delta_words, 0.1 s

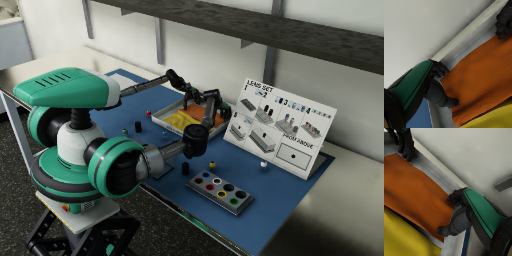R 128 886 1406, -3 100 4, 57 -2 82, 74, tips 15 2 124, 21 91 125, 4 91 125, -13 91 122, -27 92 108. L -4 886 1554, 4 100 -3, -75 1 -66, 76, tips 15 -2 125, 21 -92 125, 4 -92 125, -13 -93 122, -28 -94 107. Base. Camera 906, 0 55 83, 100 0 0

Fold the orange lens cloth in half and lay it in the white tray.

R left 1 down 2 near 1 tipaway 0 close 34t501529498i500485500m500493500r500495500l500496501 L right 1 down 3 away 1 tipaway 0 close 2t500498500i500501500m500500500r500501500l500500500 B500500500
